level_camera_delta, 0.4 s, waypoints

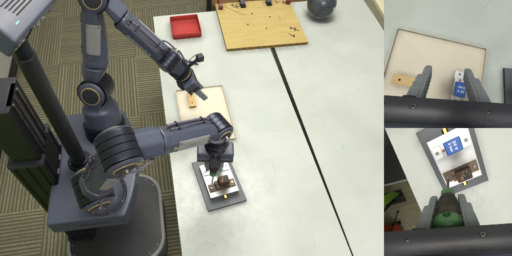R 68 1024 567, 0 100 -1, 100 0 -3, 31. L 36 1050 921, 54 84 8, 26 -8 -96, 51. Base. Camera 1220, 0 82 58, 100 0 0

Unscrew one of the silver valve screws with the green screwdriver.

R500505500500434500469 L500500500 B500500500
